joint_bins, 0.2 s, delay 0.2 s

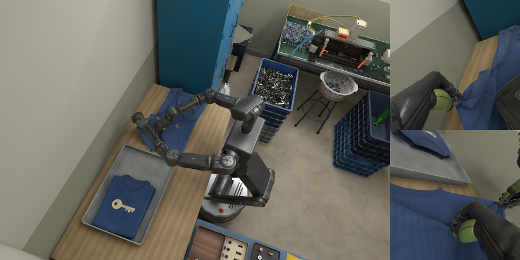R joints 74 12 -85 70 70 -49 8, 570 63 823, 0 1 -100, 62 78 1, 0, tips 14 42 124, 22 53 126, 3 55 125, -13 52 122, -29 54 110. L joints 84 20 -84 49 96 -44 -17, 708 87 920, 13 -12 -98, -75 64 -18, 0, tips 14 -40 125, 22 -51 126, 3 -50 126, -13 -47 122, -28 -49 109. Torso joints 372. Base. Camera 50 928 2490, 16 -52 -84, -90 -42 9

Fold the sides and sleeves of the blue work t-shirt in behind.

128 128 128 128 128 128 128 65 128 129 128 128 128 128 128 127 127 128 131 128 128 129 128 128 128 128 128 128 128 128 0 128 128 128 128 128 128 128 128 128 128 128 128 128 128 128 128 128 128 128
